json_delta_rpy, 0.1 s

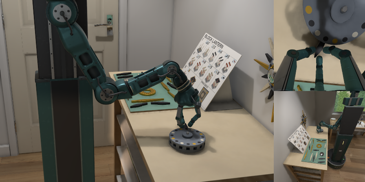R 123 469 36, 0 1 -100, -38 -92 -1, 22, tips 0 -20 153, 17 10 152, -15 9 152. Base. Camera 1399 -47 742, -90 22 -39, 23 97 2

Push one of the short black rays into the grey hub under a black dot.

{"arm": {"position": {"x": -2.8, "y": 0.0, "z": 8.0}, "rotation": {"roll": 0.1, "pitch": 1.4, "yaw": -3.1}, "grip": 0.17, "thumb": {"thumb_x": 0.0, "thumb_y": -2.5, "thumb_z": 0.9}, "middle": {"middle_x": -1.6, "middle_y": 1.3, "middle_z": 0.2}}}
